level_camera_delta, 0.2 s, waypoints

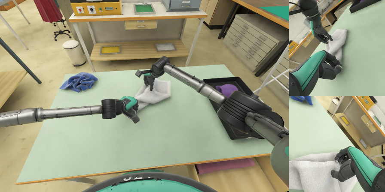R 32 535 498, 6 99 -13, -39 15 91, 36, tips 15 22 124, 21 73 125, 4 72 125, -12 73 122, -28 75 109. L -58 559 338, 4 100 8, -47 9 -88, 0, tips 18 -45 122, 24 -57 125, 4 -53 124, -13 -50 122, -28 -52 109. Base. Head -6 49. Camera 1379, 0 78 62, 100 0 0

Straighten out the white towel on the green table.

R499501502505500502491t500505500i500497500m500495500r500495500l500495500 L500501500500500500500t502469482i495522490m500509495l500500500 B500500500 E500500
